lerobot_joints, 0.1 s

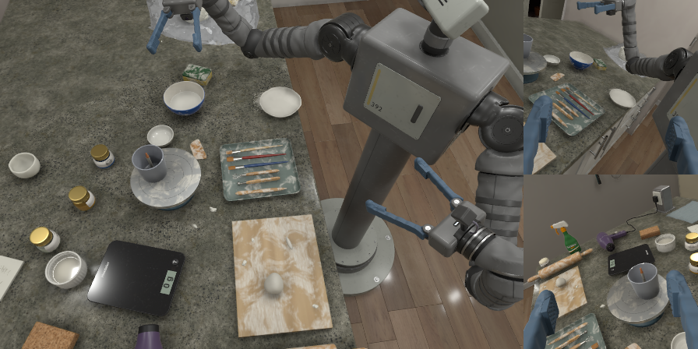R joints 7 57 56 105 -110 114 -52, 417 -516 337, 75 59 -30, 56 -81 -19, 119. L joints 40 30 5 120 -96 119 -50, 364 143 325, -18 -95 -24, -97 13 20, 124. Camera 833 218 974, -38 -38 -84, -70 71 0
{"right_j1.pos": 6.7, "right_j2.pos": 57.0, "right_j3.pos": 56.1, "right_j4.pos": 105.4, "right_j5.pos": -109.7, "right_j6.pos": 114.4, "right_j7.pos": -52.4, "right_grip.pos": 96, "left_j1.pos": 40.4, "left_j2.pos": 30.0, "left_j3.pos": 5.4, "left_j4.pos": 120.5, "left_j5.pos": -96.5, "left_j6.pos": 118.5, "left_j7.pos": -49.8, "left_grip.pos": 100}

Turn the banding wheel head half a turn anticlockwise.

{"right_j1.pos": 12.9, "right_j2.pos": 62.4, "right_j3.pos": 42.3, "right_j4.pos": 104.7, "right_j5.pos": -108.6, "right_j6.pos": 110.1, "right_j7.pos": -41.0, "right_grip.pos": 81, "left_j1.pos": 40.4, "left_j2.pos": 30.0, "left_j3.pos": 5.4, "left_j4.pos": 120.5, "left_j5.pos": -96.5, "left_j6.pos": 118.5, "left_j7.pos": -49.8, "left_grip.pos": 100}
